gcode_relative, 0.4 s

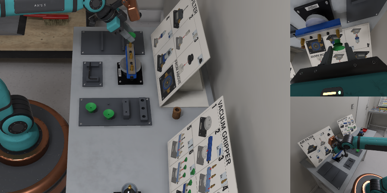R 545 69 157, 66 -4 -75, 6 100 0, 38. Camera 343 -1339 1370, 13 66 -74, 99 -12 7

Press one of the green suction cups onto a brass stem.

G91 G1 X0.0 Y1.4 Z-1.0 A0.0 B0.0 C0.0 S28.2
